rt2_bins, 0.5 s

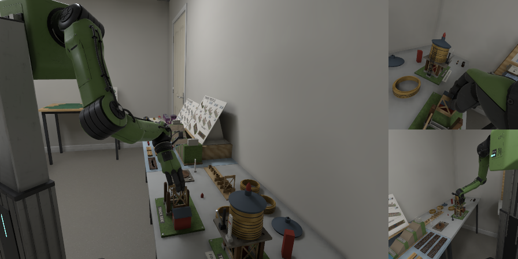R 177 -473 127, 7 -24 -97, -71 -70 11, 0, tips 15 39 124, 24 54 125, 7 54 125, -10 38 59. Base. Camera -397 -837 524, 85 46 -26, 48 -87 3

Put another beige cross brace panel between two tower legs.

0 125 129 121 132 129 129 255 128 128 128 128 128 128 128 128 128 128 128 128 128 128 128
